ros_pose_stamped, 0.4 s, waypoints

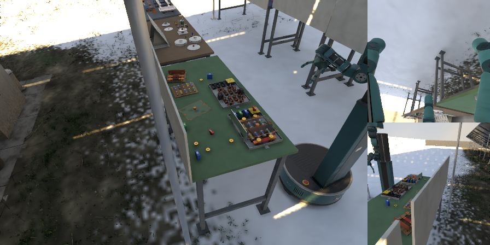R 338 0 982, 36 -1 -93, 22 97 7, 148, tips 0 -84 153, 73 42 153, -73 42 153. Base. Camera -600 1331 1890, 69 -22 -69, -39 -92 -9
pose: {position: {x: 0.3383, y: -0.0002, z: 0.9818}, orientation: {x: 0.115, y: 0.977, z: 0.015, w: 0.180}}
gripper: {position: 0.1478}
thumb: {thumb_x: 0.0000, thumb_y: -0.0842, thumb_z: 0.1525}
index: {index_x: 0.0727, index_y: 0.0420, index_z: 0.1526}
middle: {middle_x: -0.0727, middle_y: 0.0420, middle_z: 0.1526}
base: {forward: 0.0000, left: 0.0000, turn_left: 0.000}

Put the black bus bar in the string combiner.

pose: {position: {x: 0.3403, y: 0.0002, z: 0.9811}, orientation: {x: 0.115, y: 0.977, z: 0.015, w: 0.179}}
base: {forward: 0.1189, left: 0.0033, turn_left: 0.058}
